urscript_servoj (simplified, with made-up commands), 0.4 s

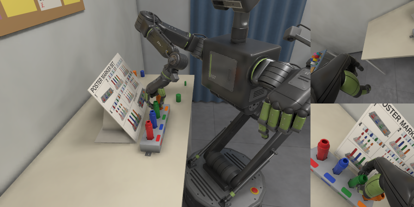R joints 123 21 -112 127 81 -88 131, 391 -76 106, 0 1 -100, 88 -47 -1, 21, tips 14 29 124, 24 65 125, 6 65 125, -10 42 56, -21 41 51. L joints 131 88 -80 109 98 -102 18, 340 431 300, 0 0 -100, -100 9 0, 27, tips 15 -17 125, 15 -75 125, 6 -44 74, -10 -41 66, -21 -39 59. Torso joints 279. Base. Camera 700 627 599, -34 -78 -53, -89 44 -8
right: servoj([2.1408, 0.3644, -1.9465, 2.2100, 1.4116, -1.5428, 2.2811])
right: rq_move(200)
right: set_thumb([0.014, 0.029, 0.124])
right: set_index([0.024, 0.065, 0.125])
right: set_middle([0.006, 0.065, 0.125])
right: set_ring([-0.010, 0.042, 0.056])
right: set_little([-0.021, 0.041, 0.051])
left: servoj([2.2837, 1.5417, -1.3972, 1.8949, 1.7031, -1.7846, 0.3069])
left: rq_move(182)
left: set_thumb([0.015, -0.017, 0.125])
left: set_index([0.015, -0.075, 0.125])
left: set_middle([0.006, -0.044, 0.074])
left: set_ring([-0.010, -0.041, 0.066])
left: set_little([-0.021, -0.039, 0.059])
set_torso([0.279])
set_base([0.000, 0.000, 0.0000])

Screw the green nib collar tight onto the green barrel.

right: servoj([2.1031, 0.1647, -1.9647, 1.8886, 1.8132, -1.7706, 2.8317])
right: rq_move(238)
right: set_thumb([0.018, 0.043, 0.120])
right: set_index([0.022, 0.058, 0.123])
right: set_middle([0.006, 0.058, 0.122])
right: set_ring([-0.010, 0.043, 0.055])
right: set_little([-0.021, 0.042, 0.051])
left: servoj([2.2840, 1.5417, -1.3970, 1.8971, 1.7039, -1.7841, 0.3090])
left: set_index([0.015, -0.076, 0.125])
left: set_ring([-0.010, -0.041, 0.065])
set_base([0.000, 0.000, 0.0003])
